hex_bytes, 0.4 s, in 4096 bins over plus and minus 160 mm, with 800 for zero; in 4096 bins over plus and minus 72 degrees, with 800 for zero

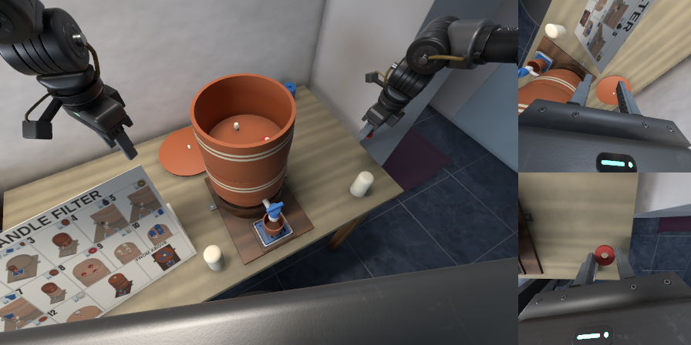R 321 556 501, -8 99 10, 76 -1 65, 35. L -272 385 308, 0 100 -1, -84 0 54, 45. Base. Head -7 57. Camera 717, 0 84 54, 100 0 0

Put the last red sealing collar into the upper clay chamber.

93171731D7F980484BB7280080080080080080097A800800800800800
